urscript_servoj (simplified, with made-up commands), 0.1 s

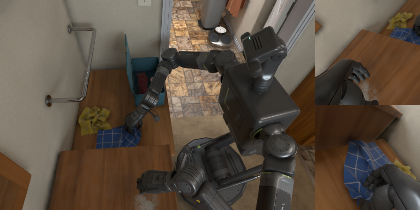R joints 64 47 -75 108 38 -60 49, 517 -152 15, 0 0 -100, 95 31 0, 26, tips 15 25 124, 21 66 125, 4 67 125, -12 64 122, -28 66 109. L joints 76 59 -52 119 70 -79 29, 488 213 223, 0 0 -100, -90 43 0, 55, tips 15 -12 124, 21 -82 125, 4 -82 125, -12 -82 121, -27 -84 109. Torso joints 198. Base. Camera 551 433 1021, -15 -58 -80, -98 21 3
right: servoj([1.1178, 0.8130, -1.3149, 1.8820, 0.6639, -1.0501, 0.8502])
right: rq_move(186)
right: set_thumb([0.015, 0.025, 0.124])
right: set_index([0.021, 0.066, 0.125])
right: set_middle([0.004, 0.067, 0.125])
right: set_ring([-0.012, 0.064, 0.122])
right: set_little([-0.028, 0.066, 0.109])
left: servoj([1.3243, 1.0230, -0.9132, 2.0763, 1.2230, -1.3794, 0.5098])
left: rq_move(109)
left: set_thumb([0.015, -0.012, 0.124])
left: set_index([0.021, -0.082, 0.125])
left: set_middle([0.004, -0.082, 0.125])
left: set_ring([-0.012, -0.082, 0.121])
left: set_little([-0.027, -0.084, 0.109])
set_torso([0.198])
set_base([0.000, 0.000, 0.0000])

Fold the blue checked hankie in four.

right: servoj([1.1165, 0.8111, -1.3179, 1.8780, 0.6673, -1.0522, 0.8477])
right: rq_move(209)
right: set_thumb([0.015, 0.030, 0.124])
right: set_index([0.021, 0.061, 0.125])
right: set_middle([0.004, 0.062, 0.125])
right: set_ring([-0.012, 0.059, 0.122])
right: set_little([-0.028, 0.061, 0.109])
left: rq_move(110)
set_base([0.000, 0.000, 0.0002])
